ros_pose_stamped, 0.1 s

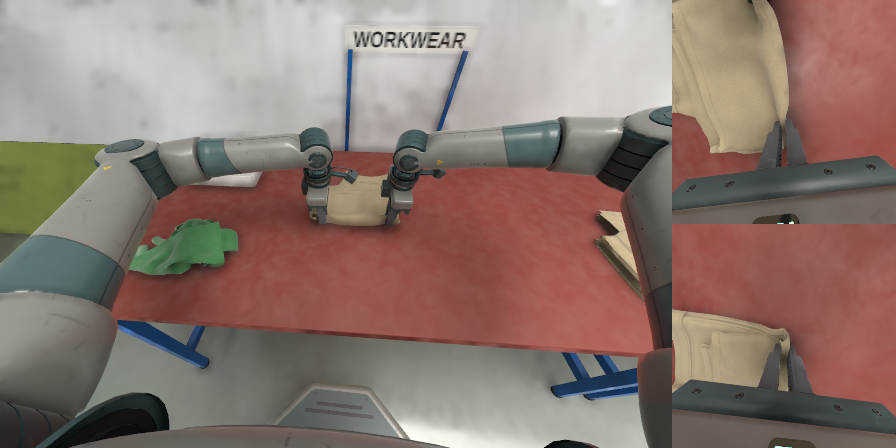R 629 -116 20, 16 1 -99, -99 -1 -16, 12. L 622 89 19, 16 -1 -99, -99 -1 -16, 9. Base. Head 5 47. Camera 133 7 522, 68 6 -73, 8 -100 0
right_pose: {position: {x: 0.6287, y: -0.1156, z: 0.0200}, orientation: {x: -0.709, y: 0.700, z: -0.055, w: 0.061}}
right_gripper: {position: 0.0121}
left_pose: {position: {x: 0.6218, y: 0.0887, z: 0.0194}, orientation: {x: -0.708, y: 0.702, z: -0.060, w: 0.054}}
left_gripper: {position: 0.0086}
base: {forward: 0.0000, left: 0.0000, turn_left: 0.000}
head: {pan: 0.085, tilt: 0.819}

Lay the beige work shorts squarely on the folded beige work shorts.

right_pose: {position: {x: 0.6319, y: -0.1174, z: 0.0161}, orientation: {x: -0.710, y: 0.700, z: -0.052, w: 0.058}}
right_gripper: {position: 0.0065}
left_pose: {position: {x: 0.6250, y: 0.0898, z: 0.0154}, orientation: {x: -0.707, y: 0.702, z: -0.056, w: 0.057}}
left_gripper: {position: 0.0050}
